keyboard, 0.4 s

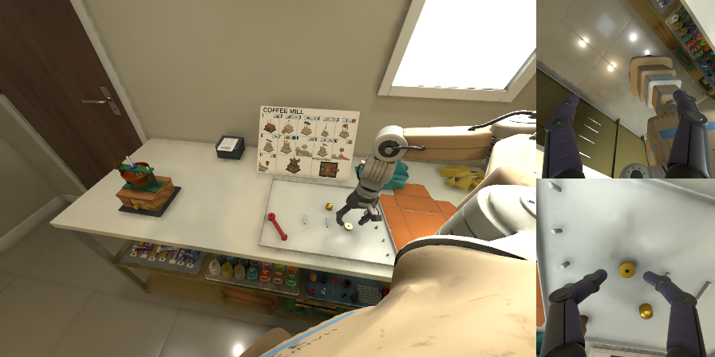R 285 548 387, 0 100 0, -100 0 -4, 50, tips 0 -34 146, 0 32 147. L -417 153 -16, 0 100 0, 81 0 58, 126, tips 0 75 146, 0 -74 147. Base. Head -36 42. Camera 591, 0 67 74, 100 0 0

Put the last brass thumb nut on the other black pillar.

R> f3 w1 x2 thumb 0 3 0 index 0 -3 0
